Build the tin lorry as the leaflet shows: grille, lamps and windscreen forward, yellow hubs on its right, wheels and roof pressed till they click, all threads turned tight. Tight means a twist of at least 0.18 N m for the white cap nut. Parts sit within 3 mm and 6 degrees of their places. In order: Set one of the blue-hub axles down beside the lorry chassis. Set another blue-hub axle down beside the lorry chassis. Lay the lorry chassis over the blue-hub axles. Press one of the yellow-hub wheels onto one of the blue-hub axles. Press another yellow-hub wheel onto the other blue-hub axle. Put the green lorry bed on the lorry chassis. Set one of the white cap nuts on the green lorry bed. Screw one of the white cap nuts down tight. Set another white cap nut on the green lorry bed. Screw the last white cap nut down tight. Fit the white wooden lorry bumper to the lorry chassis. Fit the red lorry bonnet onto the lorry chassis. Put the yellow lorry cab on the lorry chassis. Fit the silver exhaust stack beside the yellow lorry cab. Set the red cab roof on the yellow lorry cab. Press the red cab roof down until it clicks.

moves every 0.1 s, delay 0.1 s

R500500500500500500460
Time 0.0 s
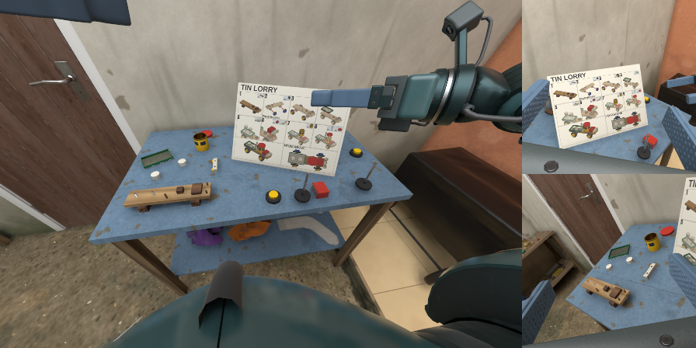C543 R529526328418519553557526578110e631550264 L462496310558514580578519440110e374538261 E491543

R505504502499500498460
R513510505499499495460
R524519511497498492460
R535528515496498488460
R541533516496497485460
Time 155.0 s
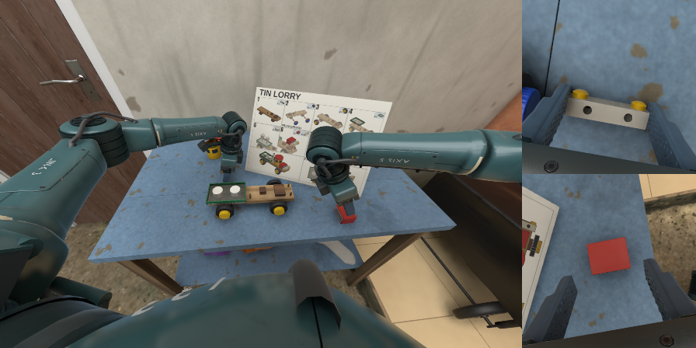C544 R558595324548588506513500401066e599533289 L468614366476597498491500600072e423546322 E513544

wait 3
R504507501500501500500e501496499
R508515502e502496499 Le501497501
R511519502500502500500e502502499
R512522502
R511521502
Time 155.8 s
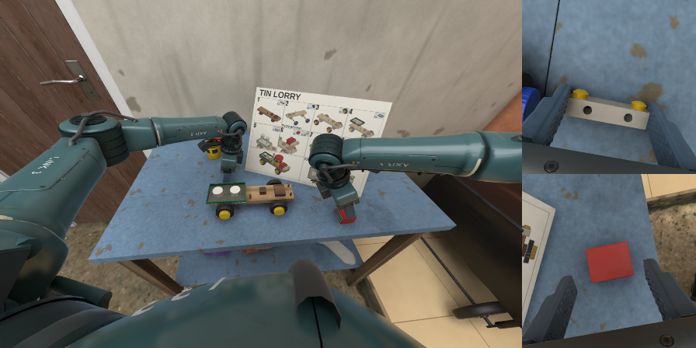C544 R561601325548587505511500401066e599533289 L468614366476597498491500600071e424545323 E513544

R509518501
R507516501
R506513501
R503508500
hold
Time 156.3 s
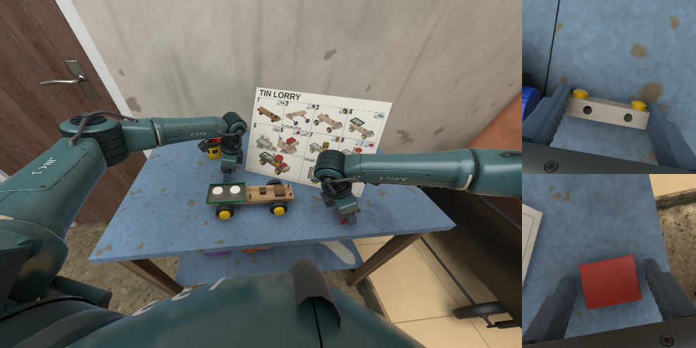C544 R566611326548588505511500401066e601538288 L468615366476597498491500600071e424545322 E513544

R500500500
R500500500501500500472
hold
hold
hold
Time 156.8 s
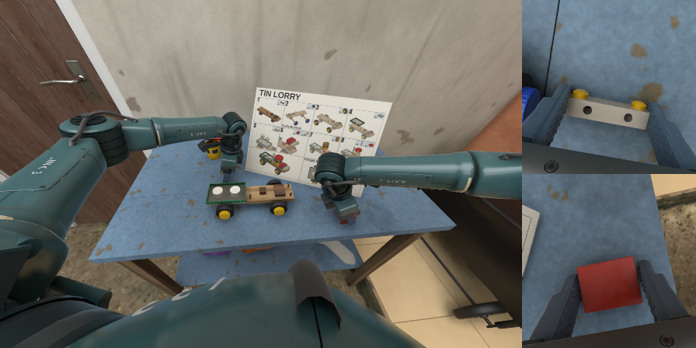C544 R567611326548587506511501401051e602538288 L468615366476597498491500600071e424545323 E513544

hold
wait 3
R500488500
R500475501500496500500
R498468503499485500500
R496464504499475500500
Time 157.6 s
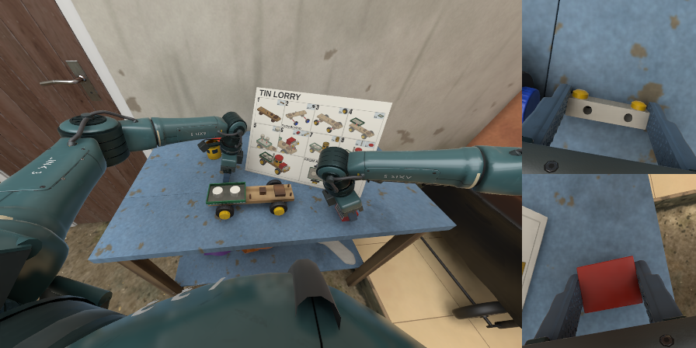C544 R567606326548588507513501401049e603535287 L468614366476597498491500600071e424545322 E513544

R495461505500468500500
R493461505500465500500e515474483
R493461505500465500500e516475480
R492461504500465500500
R491462504500465500500
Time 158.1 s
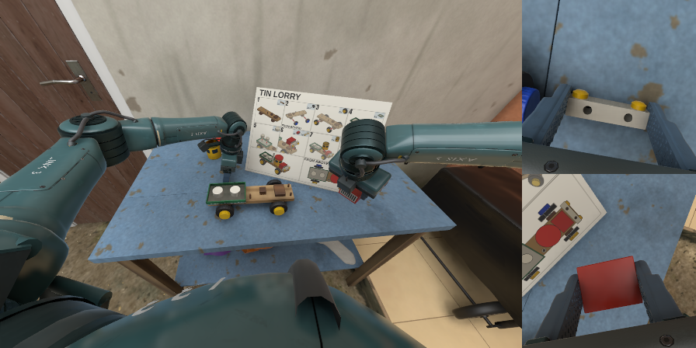C544 R564584328536587533567500426049e610522279 L468614366476597498491500600071e424545323 E513544

R489464505499464500500
R485469505499464500500
R480474506500464500500
R474481506500465500500e504497494
R468487507500465500500e499498501
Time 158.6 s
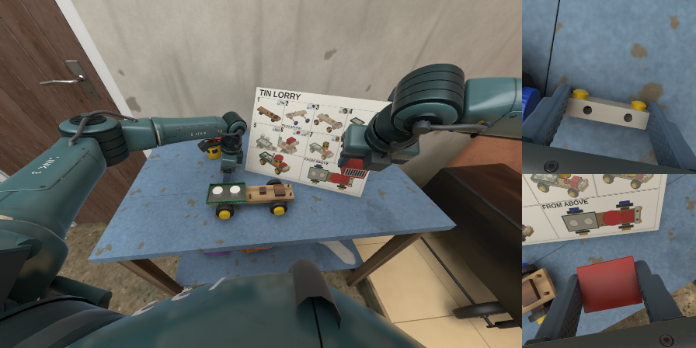C544 R556566331507588548599500485049e618517269 L468614366476597498491500600071e424545323 E513544

R463493507500464501500
R461499507500464501500
R464505506500464500500
R467511504500464500500
R472518503500464500500
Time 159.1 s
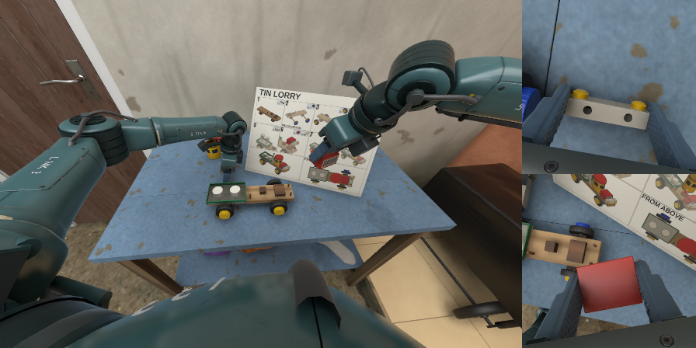C544 R536563334475588541586500551049e614519274 L468614366476597498491500600071e424545323 E513544

R478524501500464500500
R483530499501464501500
R488534498501465501500
R491536497500465500500e490525511
R493536497500467500500e487521512
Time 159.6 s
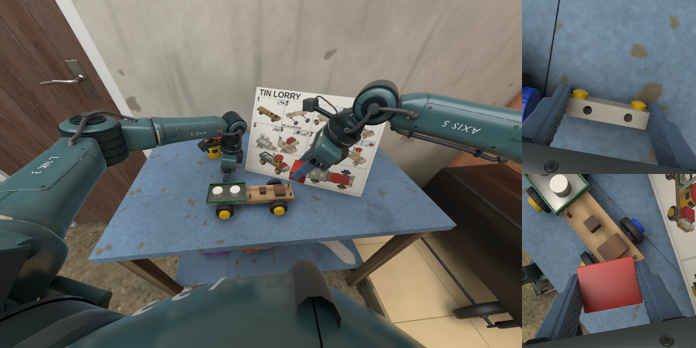C544 R525577335454587516534501594049e610533281 L468614366476597498491500600071e424545323 E513544

R495529498501474500500e489519509
R497519498501482500500 Le500499500
R499509499500491499500
hold
hold
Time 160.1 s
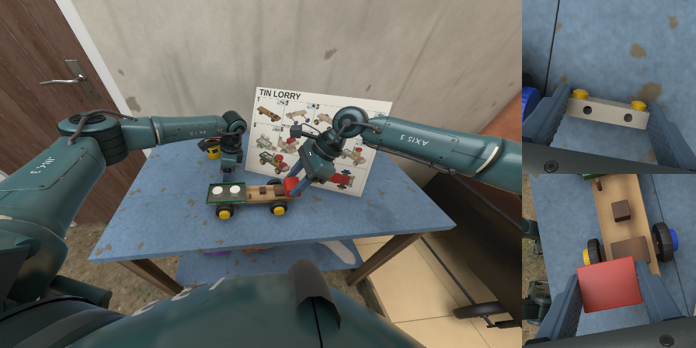C544 R522590334452587496493501600049e604541286 L468614366476597498491500600071e424545323 E513544

hold
hold
hold
R492501506
R485501512501499501500
R482502513
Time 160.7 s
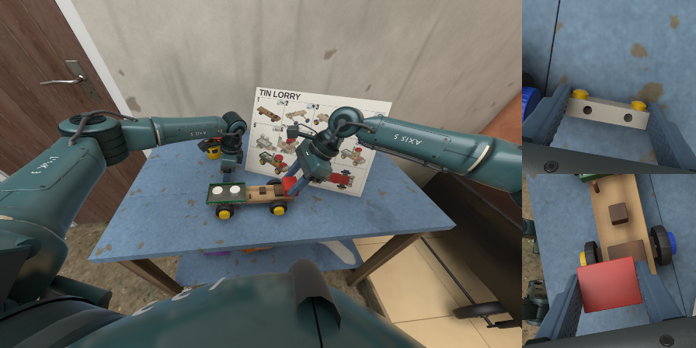C544 R520591336452588496492501600049e603541287 L468614366476597498491500600071e424545323 E513544

R484503512
R491506508
R497508502
R500506500
hold
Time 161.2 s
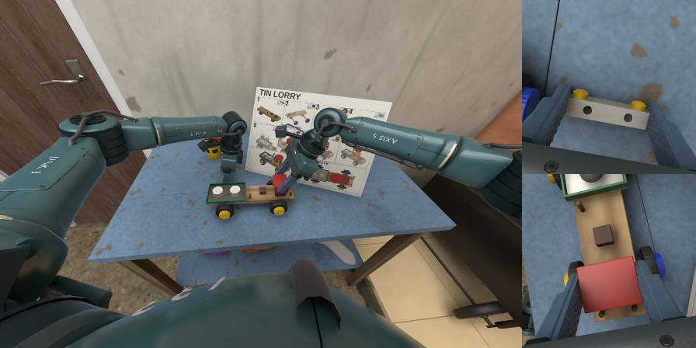C544 R514594340451587496492500600049e596543291 L468614366476597498491500600071e424545323 E513544

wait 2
R500501500500501500500
R500503500
R500504500
R500505500
R500505500
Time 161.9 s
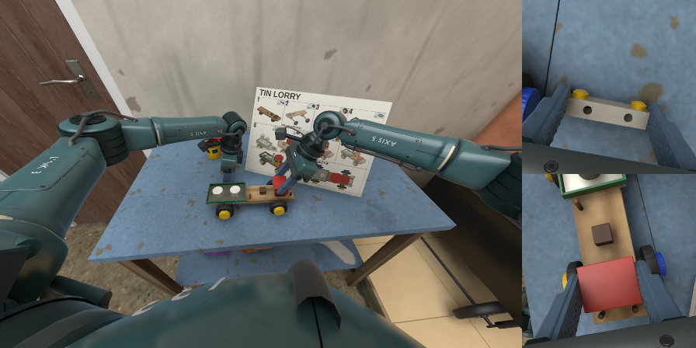C544 R514595340451587497493500600049e596544291 L468614366476597498491500600071e424545323 E513544

R500504500
R500504500
R500505500
R500505500
R500505500
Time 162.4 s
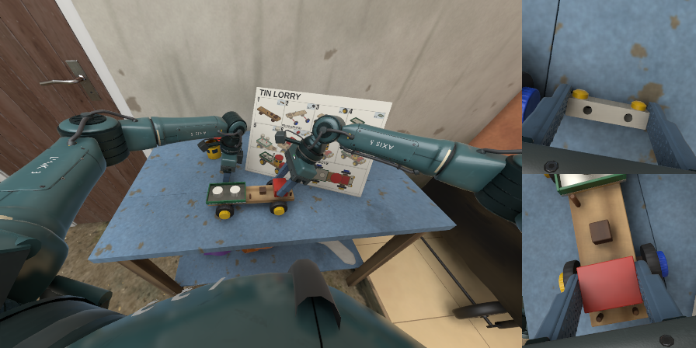C544 R514598340451587497493500600049e596545291 L468614366476597498491500600071e424545323 E513544

R500504500
R500500500
hold
hold
hold
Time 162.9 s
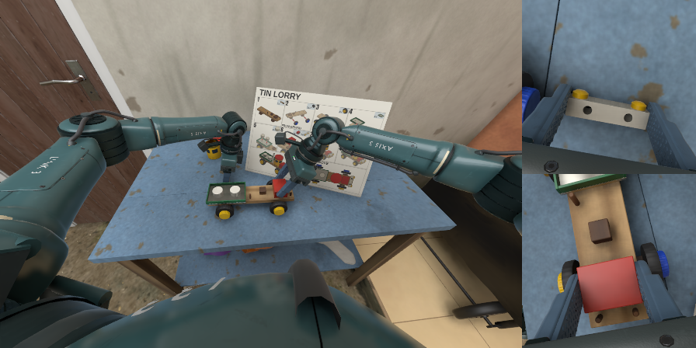C544 R514598340451587496493500600049e596545291 L468614366476597498491500600071e424545323 E513544

hold
hold
R500500500500500500513
hold
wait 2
R502495500 L500494500
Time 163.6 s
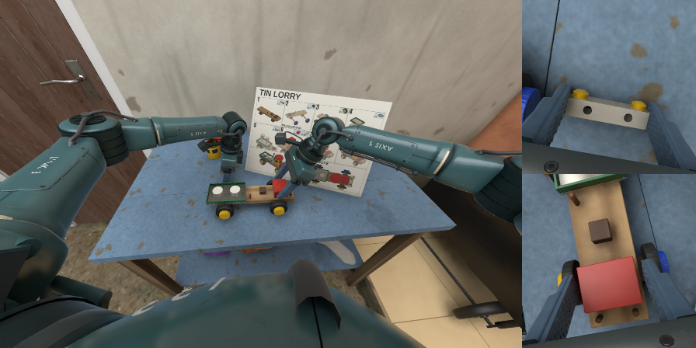C544 R514598340451587497493500600062e596545291 L468614366476597498491500600071e424545323 E513544

R507487500 L500482500500502500500
R511478501500501500500 L502472499500509500500
R515473501 L505469498500521500500
R521476502500506501500 L507467499500530500500
R529484503501514503500 L508466498500534501500
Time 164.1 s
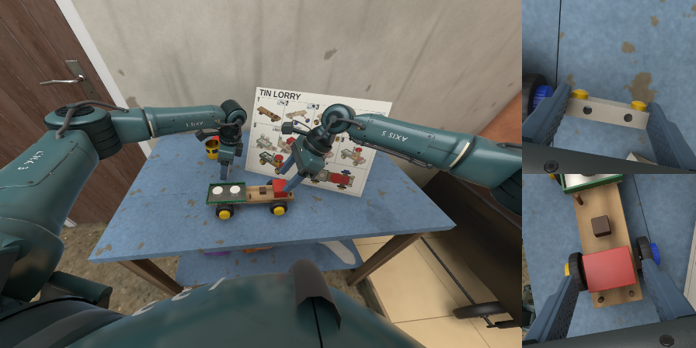C544 R519590340451587497494500600062e599541289 L469604366476597502507499600071e422540322 E513544

R540492504502523504500 L510466497500536501500
R550498504502531505500 L511466497500536500500
R555501504503536506500 L512469497500536500500
R558502505503538506500 L516473494500536500500
R556502505502536506500e529497457 L521478491499536500500
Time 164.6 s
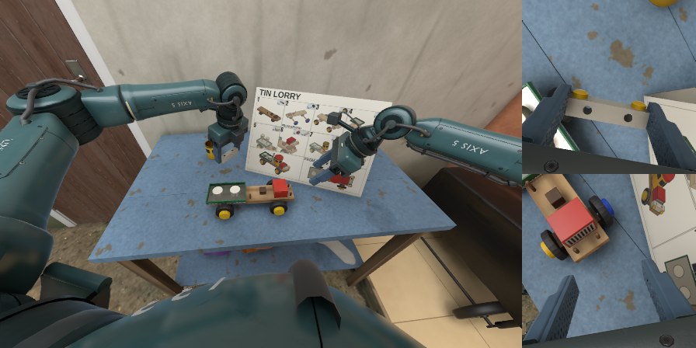C544 R543585342450583525541497591062e619540271 L475585365482597517569499573071e418532321 E513544

R552502504502532505500e521497463 L525483489500536500500
R542500503502526504500e515497471 L530488487500536500500
R529500502501519503500 L535493484500536500500
R517500502501511502500 L539497481500536500500e515497505
R507501501 L540500480500536500500e516497505
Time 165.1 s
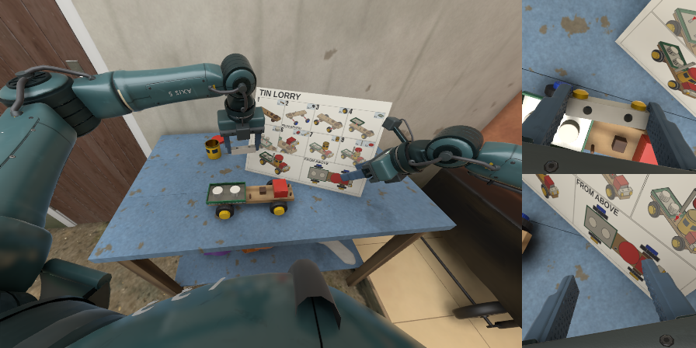C544 R568586344464577553583500556062e630539253 L490576358497597524599500511071e420528321 E513544

R502501500 L539502480500536500500
L536504482500535500500
L532507484500536500500
L527510485500536500500
L522514487500536500500
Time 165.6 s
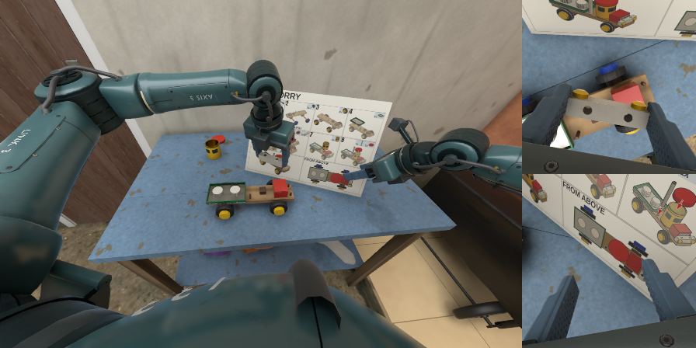C544 R570586344466576554585501553062e630539252 L510578348513597521584500445071e430529324 E513544

L518517490500536500500
L514519492499536500500
L512520492500535500500
L510517494500530499500
L507513495500522500500
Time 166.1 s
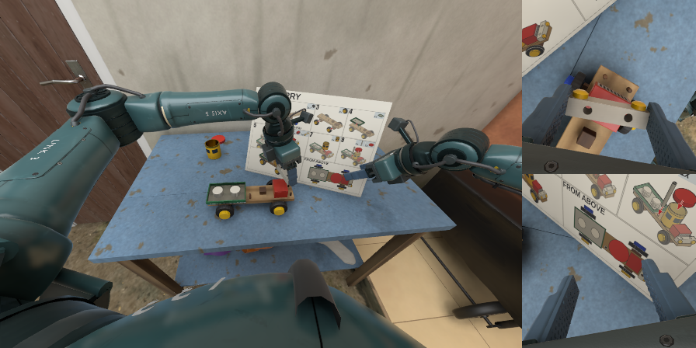C544 R570586344466576554585500553062e630539252 L520587342523597507530500404071e434536325 E513544

L504508497500514500500
hold
hold
hold
L505503500500501500500
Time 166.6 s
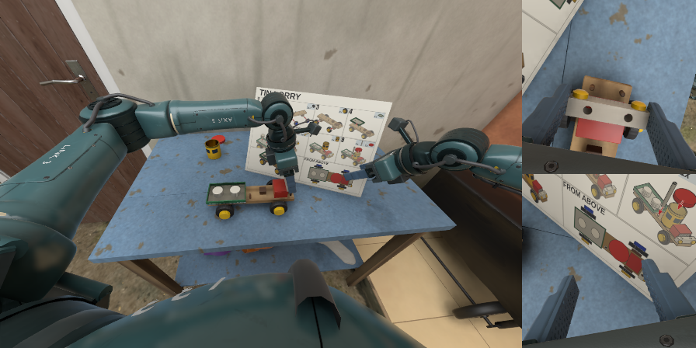C544 R570586344466576554585500553062e630539252 L522591340524597501507500400071e436539326 E513544

L509506501
L507509501
L502510500501500500500
L500510500
L500509500
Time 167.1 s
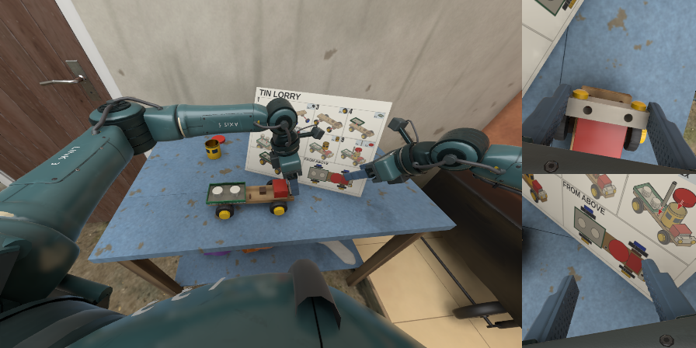C544 R570586344466576554585500553062e630539252 L525595341524597502506500400071e438541326 E513544

L500506500
hold
hold
hold
L500501500
L500503501499501500500
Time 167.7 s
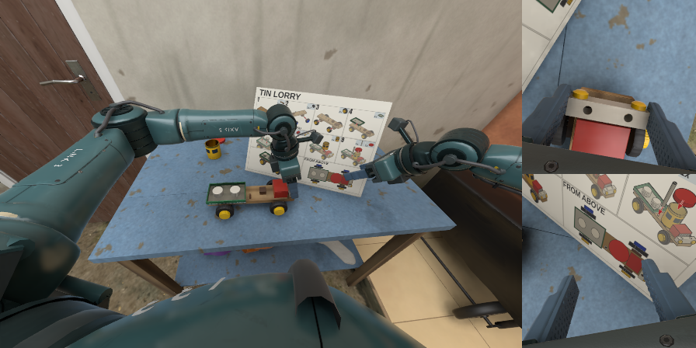C544 R570586344466576554585500553062e630539252 L525598341524597502506500400071e438542326 E513544

L500505501
L500505500
L500504500
L500504500
L500505500
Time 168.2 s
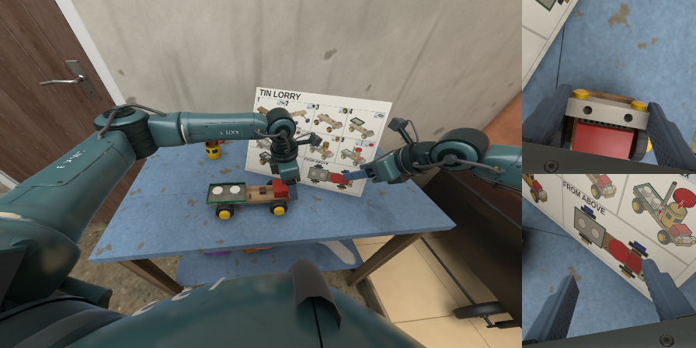C544 R570586344466576554585500553062e630539252 L525600341524597501505500400071e438544326 E513544

L500505500
L500504500
L500504499
L500500500
hold
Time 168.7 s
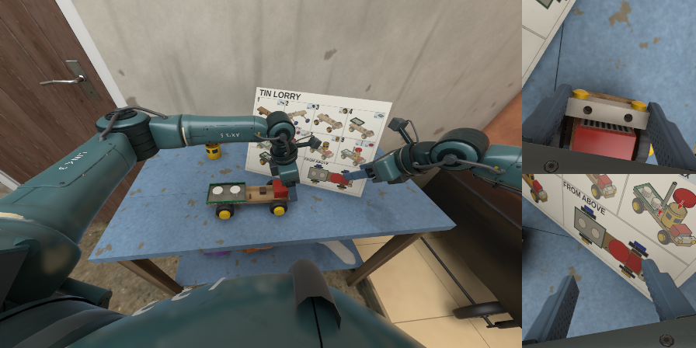C544 R570586344466576554585500553062e631539252 L525602341524597501505499400071e438545326 E513544

hold
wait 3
L500500499500500500513
hold
hold
hold
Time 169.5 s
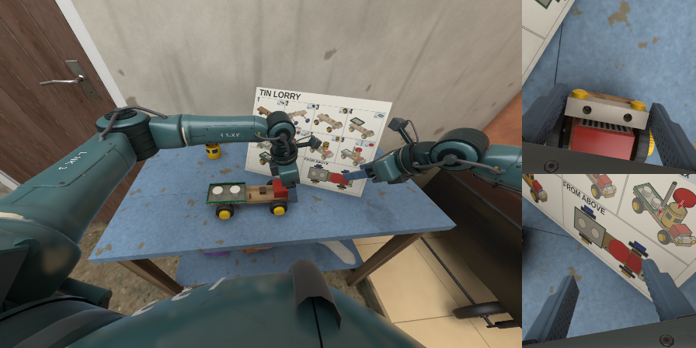C544 R570586344466576554585500553062e630539252 L525602341524597501505500400083e438544326 E513544

L500498501
L498489500
L495478500
L492471501500499500500
L491467502500496500490
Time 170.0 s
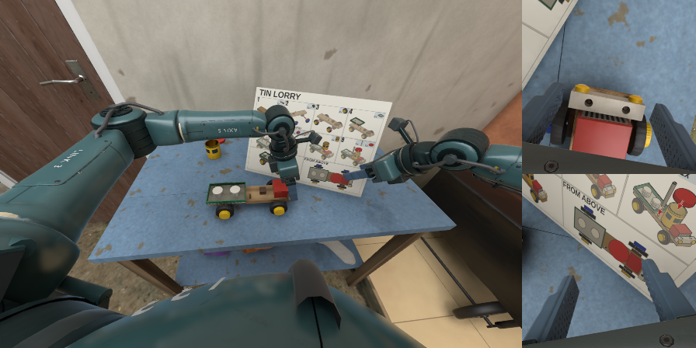C544 R570586344465576554585500553062e630539252 L524597341524597501505500400084e437542326 E513544

L487465509502487500500
L482465517504476500500
L476466524505466499500
L470470530505460499500
L464480536505458499500
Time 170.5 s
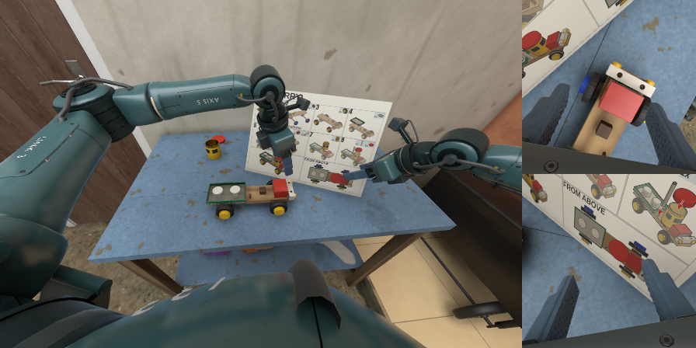C544 R570586344465576554585500553062e630539252 L515578348523596514539504408074e430532324 E513544

L459490540506457499500
L456496541506457499500
L455499541506457499500
L455500541507457499500e496495498
L455500540507457499500
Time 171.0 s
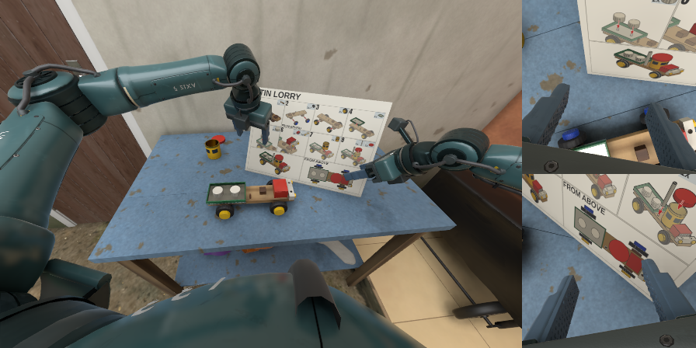C544 R570586344466576554585500553062e631539252 L492572369503593536594510467074e422528322 E513544

L455501539506457499500
L456504537506457499500
L461513532506457499500
L466524527506458499500
L472532522506461500500
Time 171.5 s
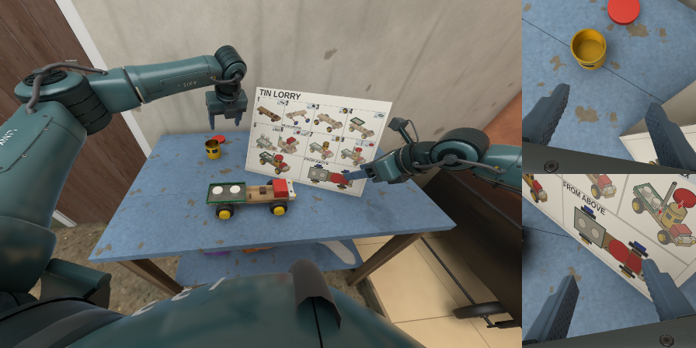C544 R570586344466576554585500553062e631539252 L468574390473589536587507549074e425529323 E513544

L478535517506466500500
L485529511504474500500
L491520507503483499500
L496510503502492499500
L499503501500498500500
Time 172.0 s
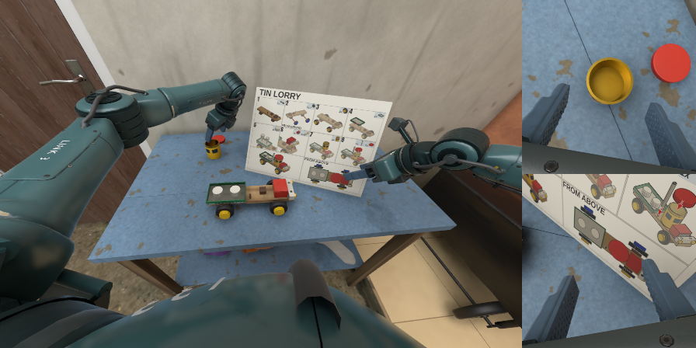C544 R570586344466577554585500553062e630539252 L456589398456587523546500589074e436537326 E513544

hold
hold
hold
hold
L497507502
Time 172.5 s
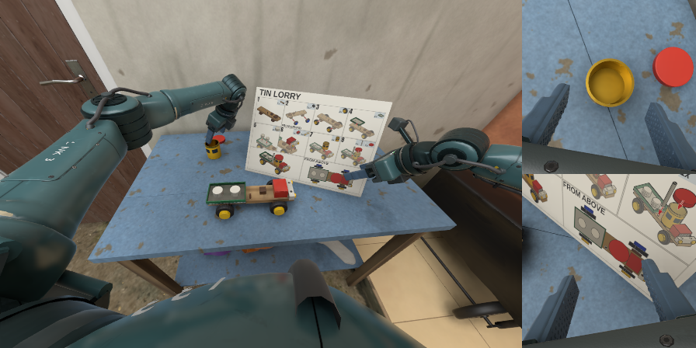C544 R570586344466576554585500553062e630539252 L456590398455587522544500590074e437537326 E513544

L493515504501499500500
L491521505
L491522506
L492521505
L492518504500500500500
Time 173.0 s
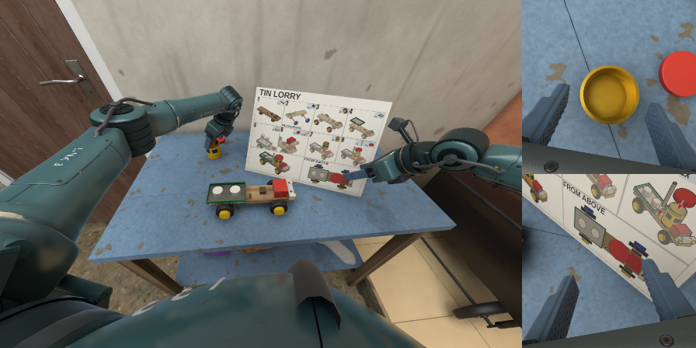C544 R570586344466576554585500553062e630539252 L452600401455587522543500590074e437542326 E513544

L493516503
L495513503
L497508502
hold
hold
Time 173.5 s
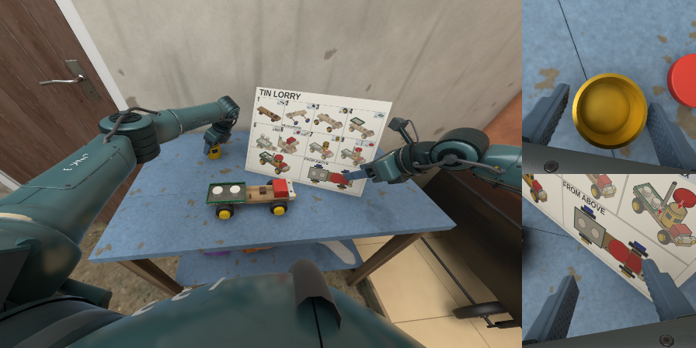C544 R570586344466576554585500553062e631539252 L449606402455587522543500590074e438546326 E513544

L500499500500500500472
hold
hold
hold
hold
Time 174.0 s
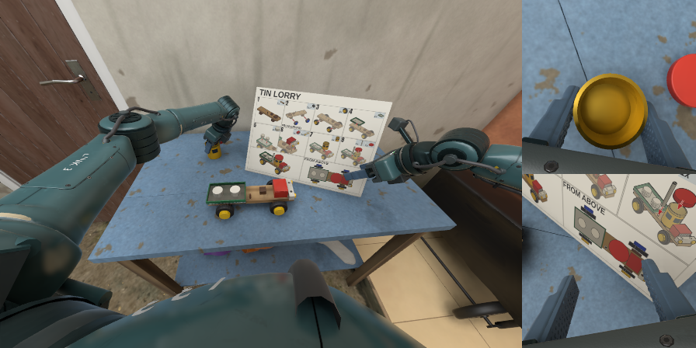C544 R570586344466576554585500553062e630539252 L449606402455587522543500590057e438546326 E513544

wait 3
L500489500
L500475500500503500500
L502463500500514500500
L505456499500526500500
L506452499500532500500
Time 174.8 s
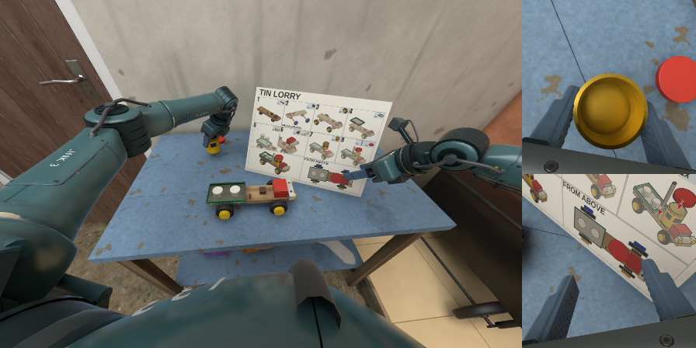C544 R570586344465576554585500553062e630539252 L450596402457586526552500585056e433540325 E513544

L507449499500534500500
L507449499500535500500
L507450498499536500500
L508450498499536500500e480480488
L509450496500536500500
